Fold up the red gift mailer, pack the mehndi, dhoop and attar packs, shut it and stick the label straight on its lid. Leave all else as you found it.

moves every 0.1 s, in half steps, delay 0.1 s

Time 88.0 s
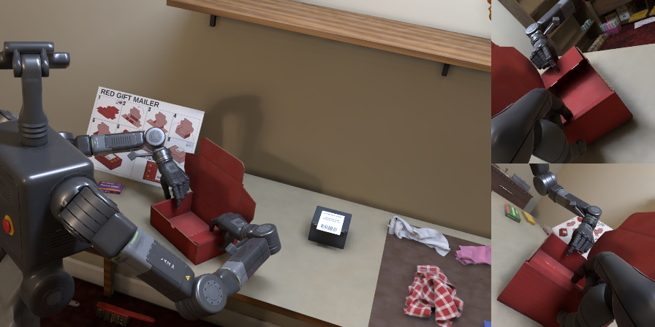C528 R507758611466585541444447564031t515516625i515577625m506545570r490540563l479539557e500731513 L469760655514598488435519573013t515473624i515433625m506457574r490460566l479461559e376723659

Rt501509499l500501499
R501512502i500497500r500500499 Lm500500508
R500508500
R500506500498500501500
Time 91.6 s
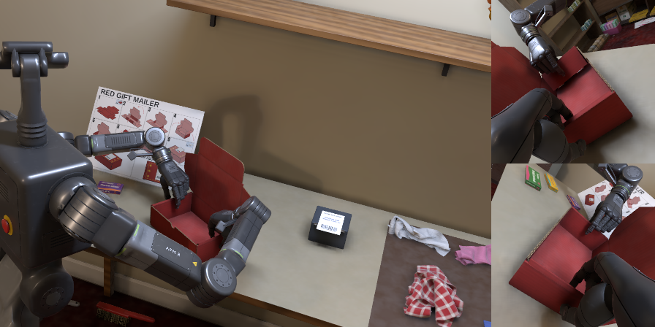C528 R508761611494599512435487575015t515526624i516566624m506546563r490541561l479540555e506723517 L469760655514598487435519573013t515473624i515433625m506457574r490460566l479461559e376723659

Rt501517496i501489497m500498504l500500499
Rt501518495i501489497 Lm500500506
Rt502519495i502488497
Rt501520494i502487496m500498504r500501499
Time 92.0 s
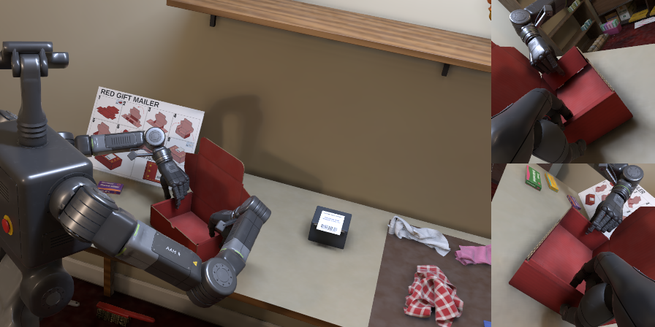C528 R508761611494599511435487575014t515526624i516565624m507546562r490541560l478540554e506723518 L469760655514598488435519573013t515473624i515433625m506457574r490460566l479461559e376723659

Rt502521494i502487496m500498503l500501499
Rt502522493i502486495r500501499 Lm500500505
Rt502523493i502485495r500500499
Rt502524492i502484494m500498502r500500499l501500499
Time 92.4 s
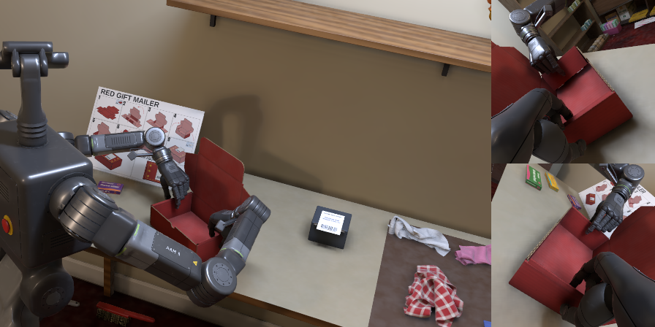C528 R508761611494599511435488575014t515526624i516564624m507546562r490542558l478541553e506723518 L469760655514598488435519573013t515473624i515433625m506457574r490460566l479461559e376723659

Rt502525492i502484494
R509534487502502511500t502526491i503483494m500498503
R512520485506502513500t502527491i503483494
R512510485508502514500t503528490i503482493
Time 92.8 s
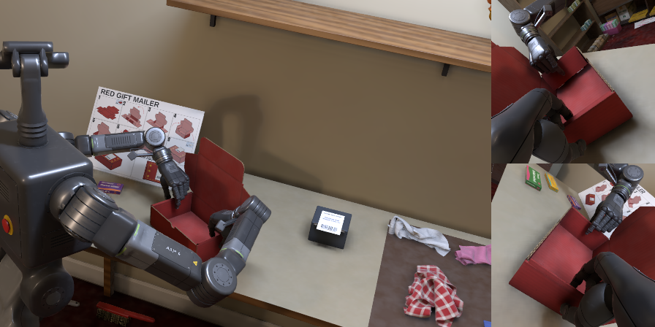C528 R508761611491599513435485575013t515528624i516562623m506548564r490542558l479541552e506723517 L469760655514598487435519573013t515473624i515433625m506457573r490460566l479461559e376723659

R512502485507502512500t503532488i503478491
R511500488t504533487i504476490
R509500492504502507500t504535486i504477490m500496501
Rt504537485i504477490m500497501 Lm500501505
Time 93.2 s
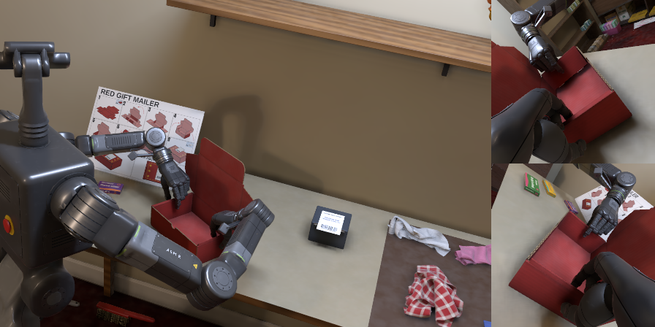C528 R508760610489598515436481574010t515528624i518559623m506548566r490542558l479541552e505724516 L469760654514598487435519574014t515473624i515433625m506457574r490460566l479461559e376723659

Rt505538484i504477489
Rt505539483i502476488
Rt505539482i503475487
Rt506540481i505474487m500498500 Lm499502505
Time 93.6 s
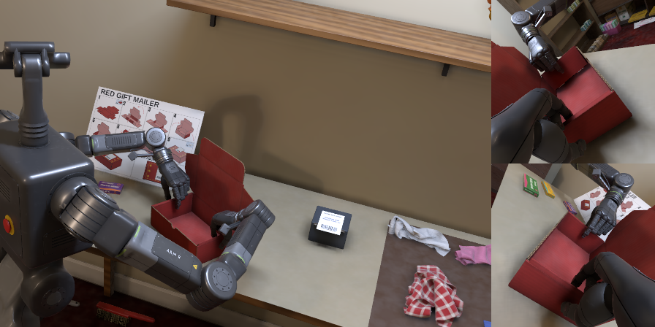C528 R508760610488598515436481574010t515529625i516558623m506548566r490542558l479541552e505724515 L469760654514598487435519574014t515473624i515433625m506457574r490460566l479461559e376723659

Rt505541480i505474486r500501499
Rt506542479i506473486
Rt506543479i505472485l500501499
Rt506543478i505471484
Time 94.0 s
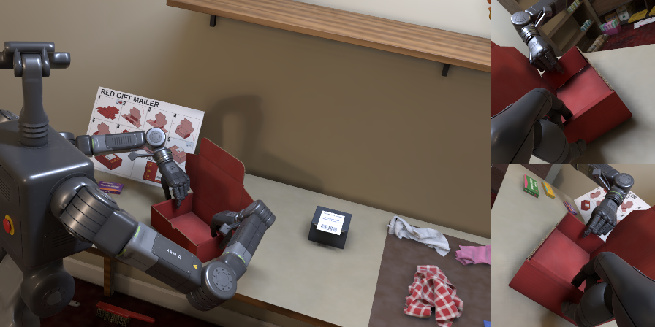C528 R508760609488598515436481574010t515529625i516558623m506549566r490543557l478541552e505724515 L469760654514598487435519574013t515473624i515433625m506457574r490460566l479461559e376723659

R505508497t507544477i506471484r500500499
R506516499t507545476i506470483m500498500 Lm500501505
R504524500500500500500
R503532501496500498500
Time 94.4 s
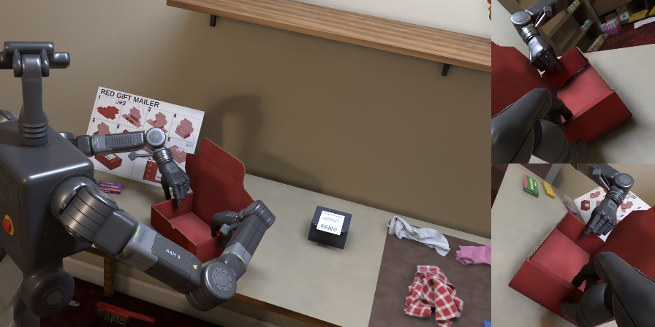C528 R508760610489598515435481574009t515529625i516557623m506550566r490543556l478542551e505724516 L469760654514598488435519574013t515473624i515433625m506457574r490460566l479461559e376723659

R503540501494502499500t505538483i505476488r500501499l500500499 Lm500502505
R503546501496502500500t503531488i503484493m500498500
R503548501497502502500t502526491i502489495m500498500e496508500
R503552498495502503500t501522493i501493497 Lm500501504
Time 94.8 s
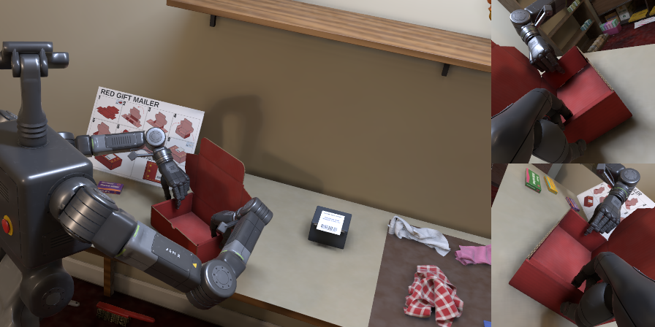C528 R508761610493599512435486575010t515528625i517556623m506549564r490544556l478542551e506723517 L469760654514598488435519573013t515473624i515433625m506457574r490460566l479461559e376723659

R503552498t501521494i501495498m500498500
R505552497498500504500t502525492i502491497m500497500
Rt503534486i503482492 Lm500501504
R505550497t504540482i504477488
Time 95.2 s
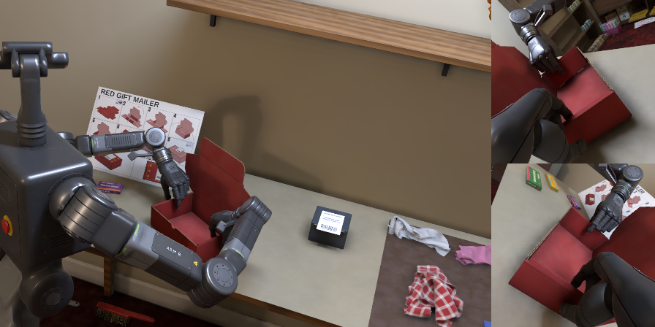C528 R508761610494599511435487575010t516527625i517556622m506548563r490544556l478542551e506722517 L469760654514598488435519573013t515473624i515433625m506457574r490460566l479461559e376723659

Rt505544478i505474485 Lm500501503
R505548497t505545478i505474485
Ri505475486
Rt505543480i505476487
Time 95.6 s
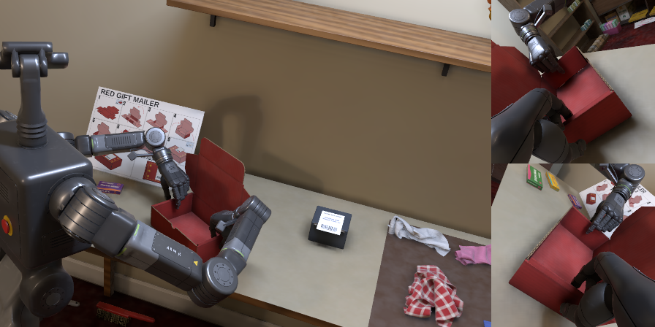C528 R508761610494599511435488575009t516527624i517554622m506548563r490544556l478542551e506722517 L469760654514598488435519573013t515473624i515433625m506457574r490460566l479461559e376723659

Rt504541482i504479489
Rt504538484i504481491
R505546497t503537485i503482492
R506536494502502511500t505545478i505474485
R507522493507502515500t505546476i505473483
R507512493510500515500i504472483
R507504493507500512500t506546476m500498500
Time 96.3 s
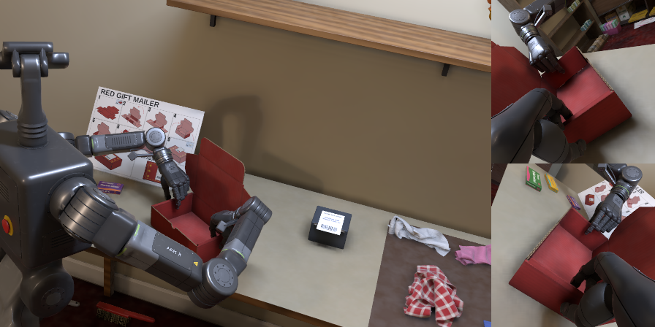C528 R508761610491599513435485575009t515528624i518555622m506549565r490544556l478542551e506723516 L469760654514598487435519574013t515473624i515433625m506457574r490460566l479461559e376723659

R508502495
R507502496504502507500
Rt506545477i506470481m500498500
R505502497
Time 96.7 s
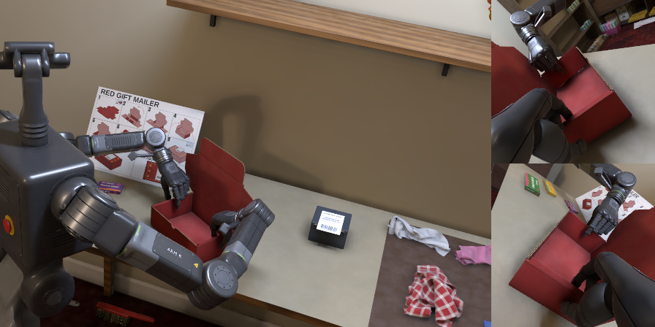C528 R508760610489598514435482574008t515529624i517556623m506549565r490544556l478542551e506723515 L469760654514598487435519574013t515473624i515433625m506457573r490460566l479461559e376723659

hold
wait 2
R505510497
R503518498 Lm499501504
R504526500499502503500
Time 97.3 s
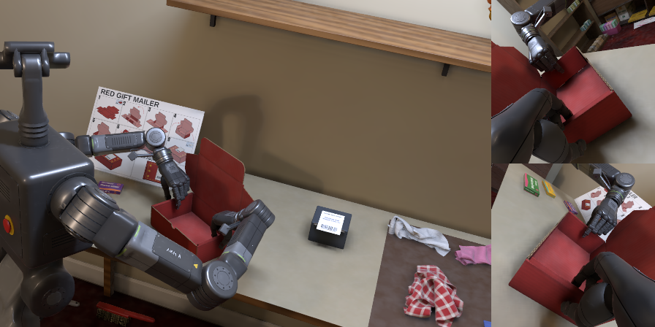C528 R508760610489598515436481574008t515529624i517556623m506549565r490544556l478542551e506723515 L469760654514598488435519574013t515473624i515433625m506457573r490460566l479461559e376723659

R503534501496502500500t503535486i504476487
R502546499494500499500t501513497i501492497m500500501
R502556499496500500500t500501500i500501500
R503558498495500503500 Lm500502504
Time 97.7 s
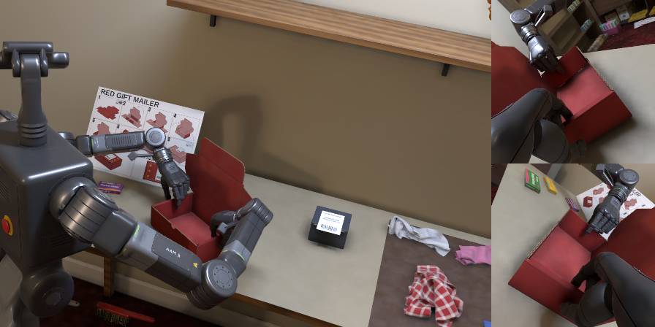C528 R508761610492599513435485574011t516526625i517555623m506549563r490544556l478542551e506723516 L469760654514598488435519573013t515473624i515433625m506457573r490460566l479461559e376723659

R504560495493502504500m500501502
R506560494t500514497i499502501m500496512r500497510l501497509
R506558491496500505500t501526493i501491497m500496510r500497508l501498507
R506558491496500505500t503538486i503479491m500498508r500499503l501499503
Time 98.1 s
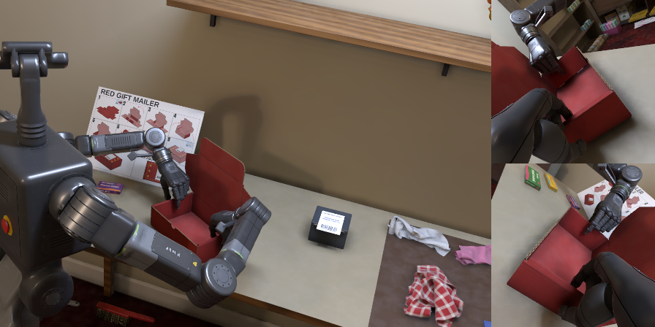C528 R508762611494599513435486575012t516524625i517557623m507545561r490541561l479539557e506723517 L469760654514598488435519573013t515473624i515433625m506457574r490460566l479461559e376723659

R505558492t504544481i505473486m499499505r500501498l501501498
R505556492t503541483i503479488m499499503
R506554491t503538486i502485492m500499503r500501497l500500498 Lm500501504
Rt502533489i501489495m500499502l500500498
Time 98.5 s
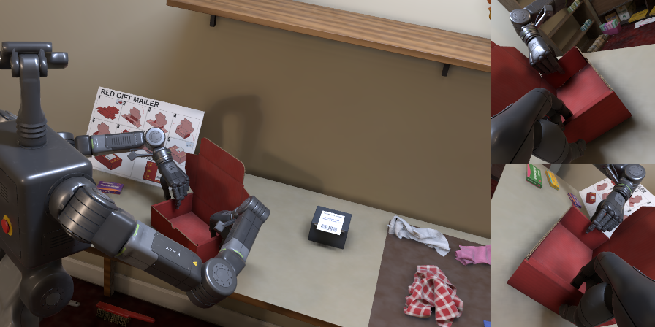C528 R508762611496599511435489575009t516525625i517551622m507546561r490542559l479540555e506722517 L469760654514598488435519573013t515473624i515433625m506457574r490460566l479461559e376723659

Rt502528491i501494497r499501497l500500498
Rt501523494i500498499l500501498
Rt501519495i500502500m500499502l500501498
Rt500517496i499503501
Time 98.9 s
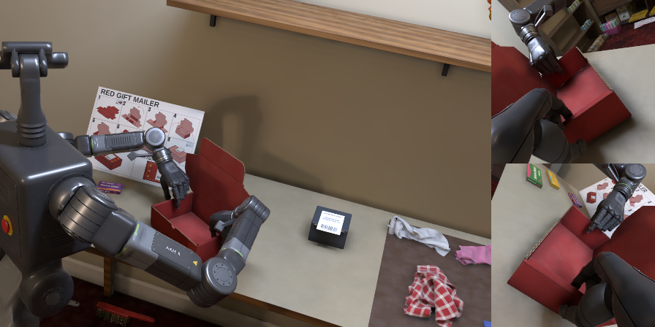C528 R508762611496599511435489575011t516524625i517553622m507546561r490543556l478541552e506722517 L469760654514598488435519573013t515473624i515433625m506457574r490460566l479461559e376723659

Rt500516497i499503501l500501499
R506552491t501522495i501496499
Rt502531491i503487495m500498504r500500501
R506548491t501526493i502487495m500500502
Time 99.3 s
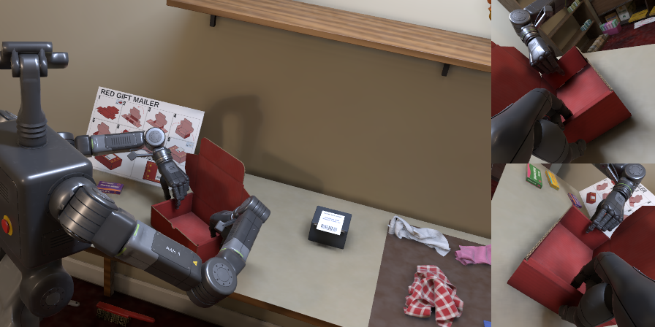C528 R508762611495599511435488575012t516524625i517555623m507546560r490543556l478542551e506722517 L469760654514598488435519573013t515473624i515433625m506457574r490460566l479461559e376723659

R509530487502502511500t500509499i500497499m500500501r500500499
R511508484504502514500t500499500i499503501r500500499
R509496485i500503500
R507490489t501500500i500498499m500499499
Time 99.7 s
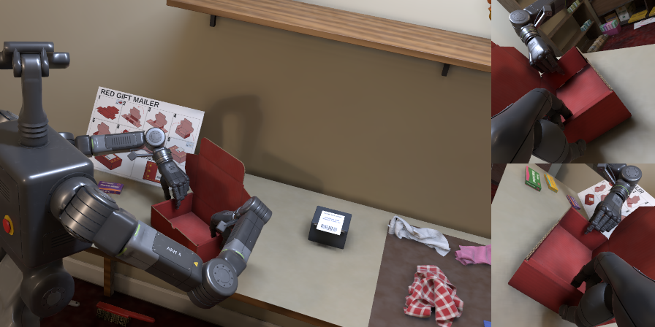C528 R509761609492599511436486575015t516524625i516562625m507547561r490543556l478542551e506723516 L469760654514598487435519574013t515473624i515433625m506457573r490460566l479461559e376723659

R500488500498500501500t500499500i500496499
R498492504491500494500t500497500i500498499m500499501r500500501l500499501
R495500508482500486500t499494499i500506499m500498504r500498503l501498502 Lm500500506
R494506509476500480500t499496499i500509500m500498508r500498506l500499502
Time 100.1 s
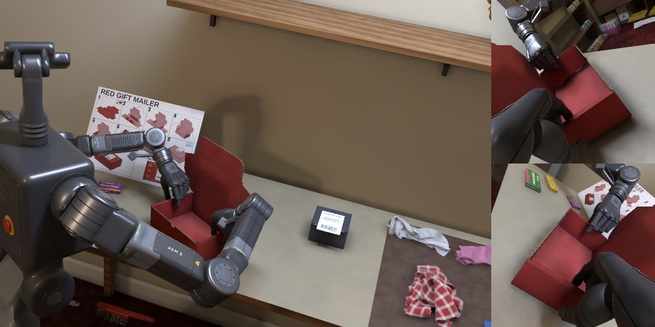C528 R508759609496600505436494576019t515521625i515565625m507545563r490542557l478541552e507720517 L469760654514598488435519574013t515473624i515433625m506458572r490460566l479461559e376723659

R495516510476500480500t499499499i500509500m499498508r500500504l501499505 Lm500500506
R494524509479500482500t500501500i500507501m499499507r500500503 Lm500500506
R494526506i500505501m500500505r500500502
R497524502495500496500t500502500m500500504r500499504l500499503 Lm500500507
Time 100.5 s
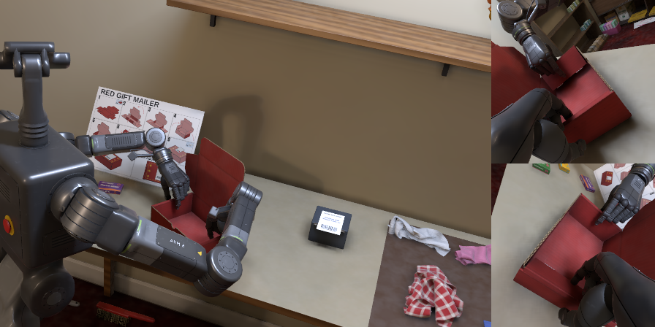C528 R507762610508599491436512576025t515520625i515576625m506543572r490541562l479540557e508718523 L469760654514598488435519574013t515473624i515433625m507457573r490460566l479461559e376723659

R498528501490500492500t501509498i501493499m500500501r500499503
R498530504484500486500i501491499m500500498r500500501l501500500
R500528504485500488500r500500498 Lm499500507
R499522503491500494500t500506499i500496499
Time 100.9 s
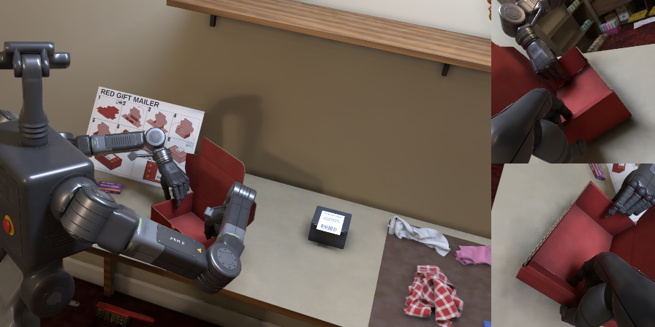C528 R507766610515597483437523574016t516526623i516569625m506543572r490540564l479539558e507718527 L469760654514598488435519574013t515473624i515433625m507457573r490460566l479461559e376723659

R501514502t500508499i500496499m500500499r500500498l500500499
R504510502t500509498i500495499m500500499
Rt501511498i501494499m500500499l500500499
R503504501t501512498i501493499m500500499
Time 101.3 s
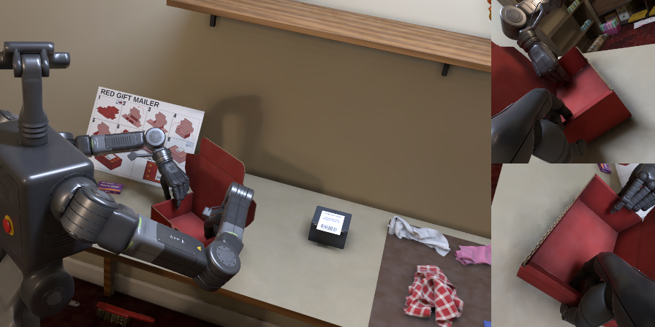C528 R508768610516597482437524574014t516527623i516567624m506543571r490541563l479539557e507718528 L469760654514598488435519574013t515473624i515433625m506457574r490460566l479461559e376723659

R504502500t501513497i501493499m500500499r500500499l500501499e507492496
R504500500t501514496i501491498m500500499
R504500500499502498500t501515496i501489498m500500499
Rt501516496i501488497r500500499
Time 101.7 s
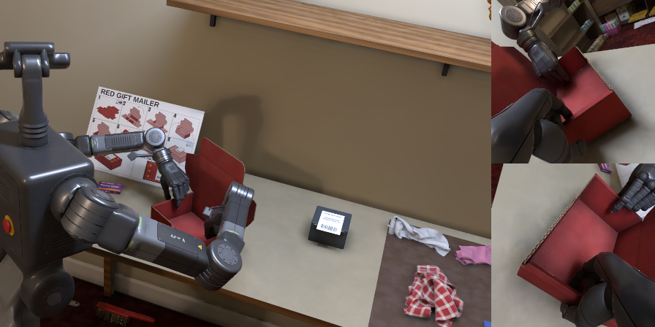C528 R508767610517597481438525574012t516529623i516567624m506544570r490541562l478540556e508717527 L469760654514598487435519574013t515473624i515433625m506457573r490460566l479461559e376723659

R504500500t501517495i501487496m500500499r500500498l501500499
R505500497500500500500t501519495i502485496m500500499
Rt501520494i502484495
R507502496t501520494i502483495m500500499l500500499
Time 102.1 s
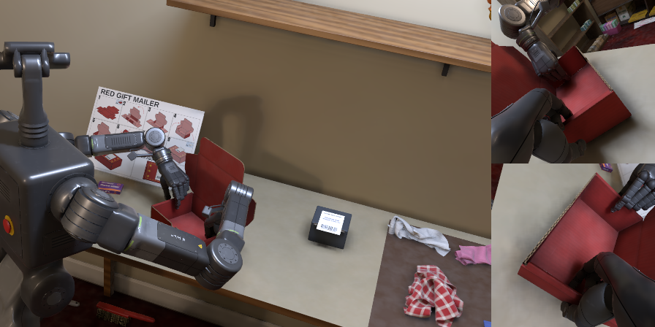C528 R508767609518596480438527573010t516530624i516566625m506544569r490542561l479540555e508717528 L469760654514598487435519574013t515473624i515433625m506457573r490460566l479461559e376723659

Rt502521493i502482494m500500498
R506502499i502481494r500500498
Rt502522492i503480493
Rt502525491i503478492
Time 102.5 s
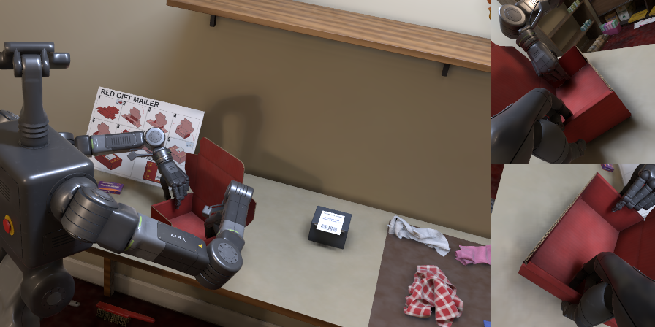C528 R508767609518596480437527573009t516531624i516565625m506545568r490543561l479540554e508717528 L469760654514598487435519574013t515473624i515433625m506457573r490460566l479461559e376723659

Rt502526490i503477491m500499499l500500499 Lm500500507
hold
Rt502528489i504476491r500499498
Rt503529488i505475490m500499498
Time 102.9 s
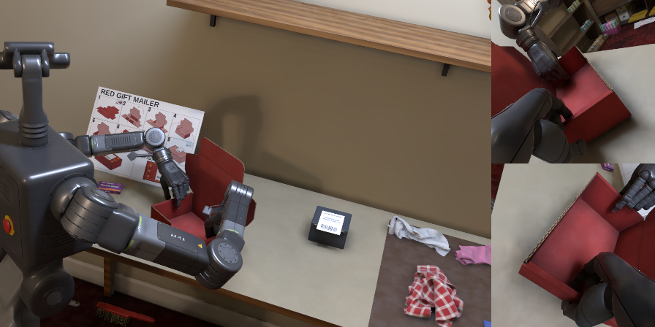C528 R508767609518596480437527573008t516532624i515564624m506545568r490543560l478540554e508717528 L469760654514598487435519574013t515473624i515433625m506457574r490460566l479461559e376723659

R504498500504502502500
R504496500505502504500t503531487i502474489m500500498l500501499
R503496498t502532485
Rt503534484i496478489
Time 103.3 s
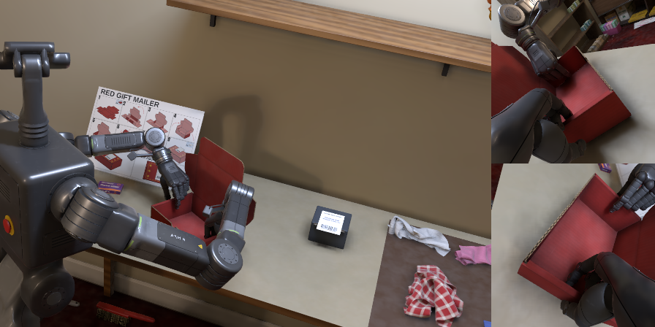C528 R508766609517597481437526574005t515532624i518558623m506545566r490543559l478541553e508717527 L469760654514598487435519574013t515473624i515433625m506457573r490460566l479461559e376723659

R506500499500502500500t505535483r500499499
R507504500
Rt506536482i502476488m500500499r500499499
R504502500503502501500t507536481i502475487
